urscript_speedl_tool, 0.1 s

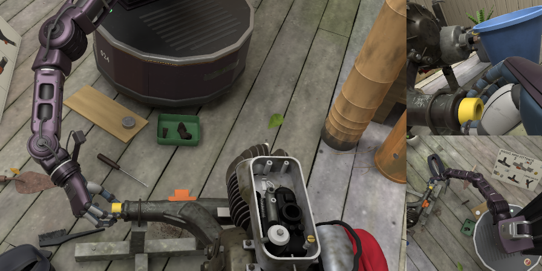R -94 822 471, 88 48 -6, 1 -14 -99, 26, tips 5 17 104, 16 54 104, -2 56 104, -9 36 47, -18 36 43. Base. Camera 1041, 8 76 64, 99 -11 0

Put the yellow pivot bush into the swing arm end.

speedl(in_tool([0.003, 0.001, 0.016, 0.00, 0.00, 0.00]), a=5)
rq_move(220)
set_thumb([0.018, 0.017, -0.011])
set_index([0.000, 0.000, 0.000])
set_middle([0.000, 0.000, 0.000])
set_ring([0.000, 0.000, 0.000])
set_little([0.000, 0.000, 0.000])
set_base([0.000, 0.000, 0.00])
